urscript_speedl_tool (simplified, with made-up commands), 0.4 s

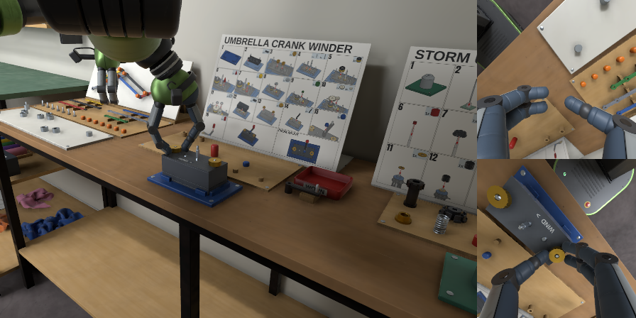R -118 228 632, -1 100 -1, -95 -1 -31, 20, tips 0 -19 144, 12 17 146, -12 19 146. L -318 192 833, 0 100 -1, -20 1 98, 22, tips 0 20 130, 12 -19 131, -12 -19 130. Base. Camera 302, 2 37 93, 100 -5 0

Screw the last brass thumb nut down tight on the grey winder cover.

right: speedl(in_tool([-0.003, 0.000, 0.000, 0.00, 0.00, -2.03]), a=5)
right: rq_move(215)
right: set_thumb([0.000, 0.000, 0.000])
right: set_index([0.000, 0.000, 0.000])
right: set_middle([0.000, 0.000, 0.000])
left: speedl(in_tool([0.000, -0.001, -0.001, 0.00, 0.00, 0.00]), a=5)
left: rq_move(211)
left: set_thumb([0.000, 0.000, 0.000])
left: set_index([0.000, 0.000, 0.000])
left: set_middle([0.000, 0.000, 0.000])
set_base([0.000, 0.000, 0.000])
